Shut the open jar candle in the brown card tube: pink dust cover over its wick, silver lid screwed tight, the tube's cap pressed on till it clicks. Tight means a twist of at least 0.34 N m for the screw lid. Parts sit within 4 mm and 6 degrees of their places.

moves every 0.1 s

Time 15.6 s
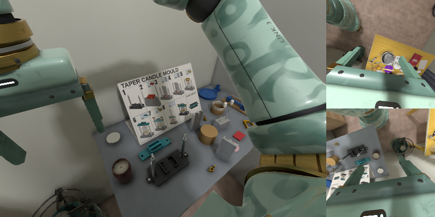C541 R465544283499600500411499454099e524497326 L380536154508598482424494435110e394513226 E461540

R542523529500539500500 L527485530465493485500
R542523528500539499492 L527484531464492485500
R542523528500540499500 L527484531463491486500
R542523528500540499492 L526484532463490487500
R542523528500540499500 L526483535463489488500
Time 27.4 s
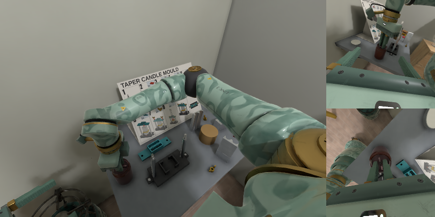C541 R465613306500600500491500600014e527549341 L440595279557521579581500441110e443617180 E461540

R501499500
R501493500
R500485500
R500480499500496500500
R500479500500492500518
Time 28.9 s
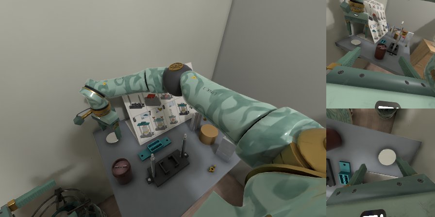C541 R443616346501600499411501546085e514544335 L440595279557521579581500442110e443617180 E461540

R489525521501480501500
R495520508501487501500
R499512501500493500500
hold
hold
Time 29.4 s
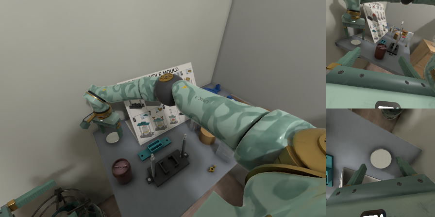C541 R441624350501600499404501530085e508550331 L440595279557521579581500441110e443617180 E461540

hold
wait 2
R500503499
R500508499
R500514499
R500516499501500501500
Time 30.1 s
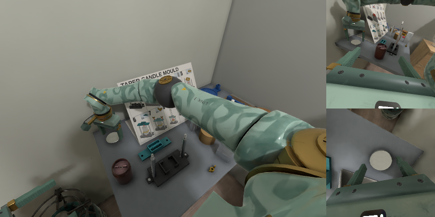C541 R441626350501600499405501530085e507552331 L440595279557521579581500441110e443617180 E461540

R500513499
R501508500
R500504500
hold
hold
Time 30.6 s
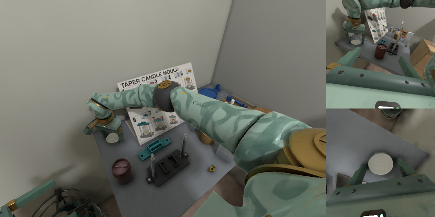C541 R441631350500600500405500530085e507555330 L440595279557521579581500441110e443617180 E461540

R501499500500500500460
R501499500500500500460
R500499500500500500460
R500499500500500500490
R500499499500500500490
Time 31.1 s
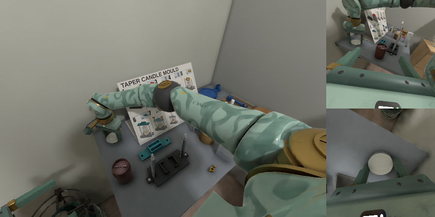C541 R441631350500600500405500530064e507555330 L440595279557521579581500441110e443617180 E461540

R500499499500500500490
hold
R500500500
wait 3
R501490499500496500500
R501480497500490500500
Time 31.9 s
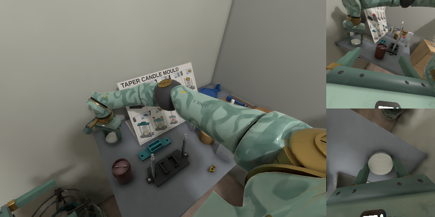C541 R441629350500600500403500526064e508554330 L440595279557521579581500441110e443617180 E461540

R502468486500482500500
R503462471500475500500
R505461461499472499500
R506465456499471499500
R511470453499471499500
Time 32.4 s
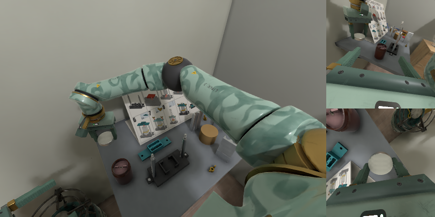C541 R443610332500600501402500479064e513540335 L440595279557521579581500441110e443617180 E461540

R517474453499471500500
R527482455499471500500e516486507
R535490458499471499500e520491508
R538496462499473499500
R535500468499476499500
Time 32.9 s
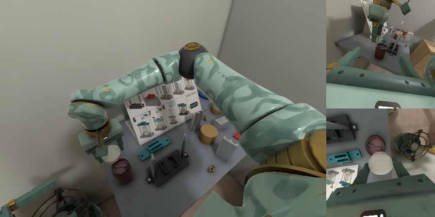C541 R459604311499600500425500433064e522532339 L440595279557521579581500441110e443617180 E461540

R526504478499482499500
R515506488499489499500
R506504494500495500500
R501501498500498500500
R500500499
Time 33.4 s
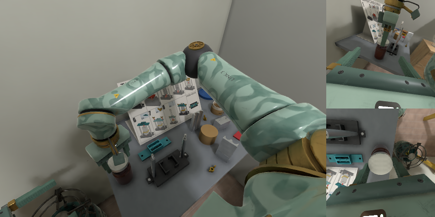C541 R464606306500600500436500423064e525532340 L440595279557521579581500441110e443617180 E461540

hold
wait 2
R501501499
R501503499
R501504499
R501504499
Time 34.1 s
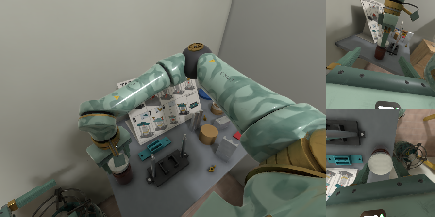C541 R464607306500600500436500423064e525533340 L440595279557521579581500441110e443617180 E461540

R501505499
R501505499
R500505500
R500506500
R500506500
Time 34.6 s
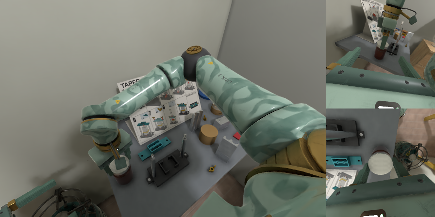C541 R464610306500600500436500423064e525535340 L440595279557521579581500441110e443617180 E461540

R500505500
R501505499
R501505499
R500505500
R500505500
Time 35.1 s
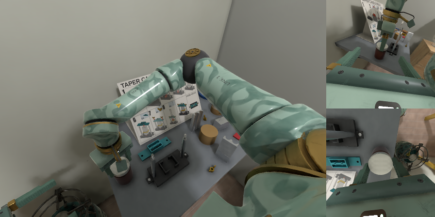C541 R464613306500600500436500423064e524536340 L440595279557521579581500441110e443617181 E461540

R501505500
R500500500500500500500
hold
hold
R501500499
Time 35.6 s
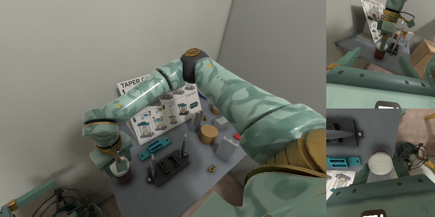C541 R464613306500600501436500423064e524536340 L440596279557521579581500441110e443617180 E461540

hold
hold
R501501500499501500500
R501506500499507500500
R501510500500515500500
R501511499500530499500
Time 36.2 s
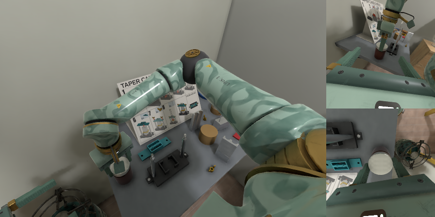C541 R464613306499600501428500430064e524537341 L440595279557521579581501441110e443617181 E461540

R501511500499544499500
R501511500500550500500
R502510500500552500500
R502510500499552500500
R501510500500551499500
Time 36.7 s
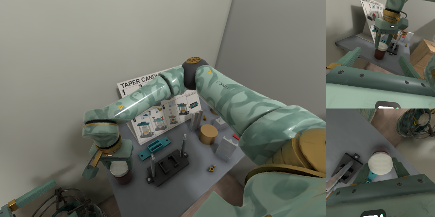C541 R464613306499600500401499510064e526543341 L440596279557521579581500441110e443617181 E461540

R501510500500551499500
R501510500500552500500
R502509501500552500500
R502510501500552499500
R501510500500552499500
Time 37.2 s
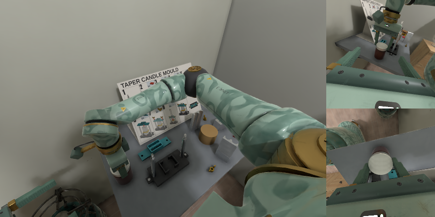C541 R464613306499600500441500581064e527549341 L440595279557521579581500441110e443617181 E461540

R501510500500552500500
R501510500500552500500
R501510500500552499500
R501510500500551499500
R501509500500551499500
